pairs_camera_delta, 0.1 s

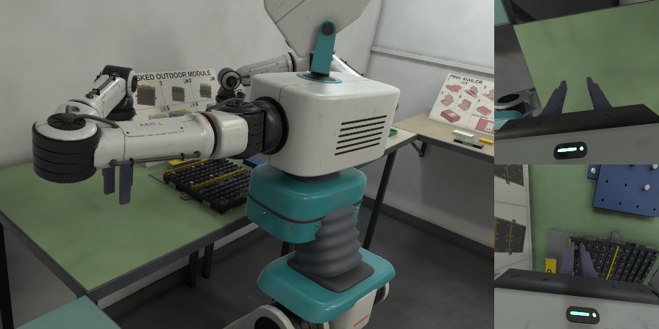R -90 -27 1384, -13 92 38, 76 34 -55, 12. L -298 66 957, -13 92 38, -76 -34 56, 50. Base. Camera 551, 13 -92 -38

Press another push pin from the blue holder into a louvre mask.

R: position x=+0 y=+0 z=+0 rotation rx=+0.0 ry=+0.1 rz=+0.0 grip=+11 | L: position x=+0 y=+0 z=+0 rotation rx=+0.0 ry=+0.1 rz=-0.1
